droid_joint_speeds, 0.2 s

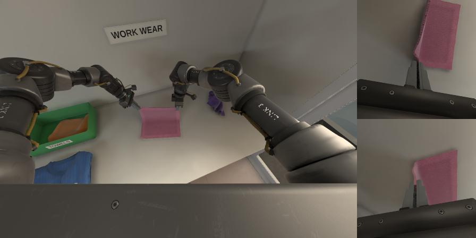R joints 85 -12 -124 40 -58 24 61, 621 6 134, 0 10 -99, -100 0 0, 3. L joints 89 31 -125 66 -37 31 -134, 621 266 140, 0 -42 -91, -100 0 0, 2. Torso joints 843. Base. Head 0 56. Camera 121 0 747, 56 0 -83, 0 -100 0

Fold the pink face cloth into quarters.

[0.00, 0.01, 0.01, 0.02, 0.00, -0.02, 0.01, 0.96, 0.00, 0.01, 0.00, 0.02, 0.00, -0.01, 0.00, 0.98, 0.000, 0.000, 0.000, 0.00, 0.00, 0.00]
